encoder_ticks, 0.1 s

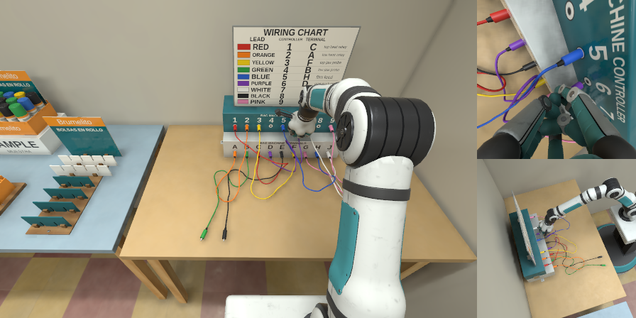R joints 5 31 87 0 40 72, 746 -56 971, 38 -3 -93, 21 -97 11, 15, tips 0 25 106, 9 -4 148, 6 8 148, 5 -10 125, 24 9 79. Torso joints 608. Base. Head 0 45. Camera 24 187 1557, 71 0 -71, 0 -100 0
2103,2401,3033,2051,2505,2864,15,0,25,106,9,-4,148,6,8,148,5,-10,125,24,9,79,608,0,0,2048,2049,2560

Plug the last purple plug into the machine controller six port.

2103,2383,3069,2056,2453,2862,20,0,28,100,9,5,147,6,-2,144,12,-17,113,21,7,92,608,0,0,2048,2048,2560
